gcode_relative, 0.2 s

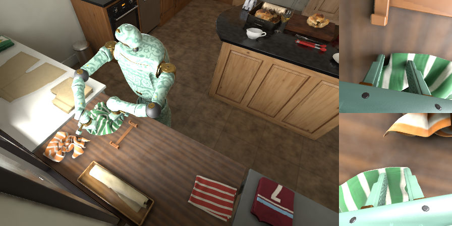R 624 -60 819, 0 0 -100, 45 -89 0, 31. L 454 45 816, 1 0 -100, 100 -10 1, 40. Base. Camera 893 701 1920, -51 -28 -81, -51 86 2

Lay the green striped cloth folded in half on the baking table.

T1 G91 G1 X-0.1 Y0.4 Z-3.5 A0.0 B0.0 C0.2 S31.1
T2 G91 G1 X-0.3 Y-0.2 Z-3.0
